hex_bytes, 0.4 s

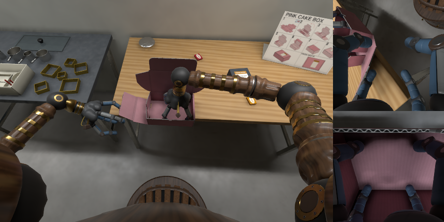R 58 790 469, -1 100 1, -68 -1 74, 140, tips 0 -80 179, 80 0 179, 0 80 179, -79 0 178. L -258 761 387, 78 62 -4, -24 25 -94, 99, tips 0 60 179, 60 0 179, 0 -59 179, -60 0 179. Base. Camera 810, 0 86 51, 100 0 0

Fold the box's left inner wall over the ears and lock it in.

8008008008008008004828008008007FA80C7FE8008008007EF7FD80A86777B7E17F280CA3E7B98008008008008008008007F47F3800800800800800800
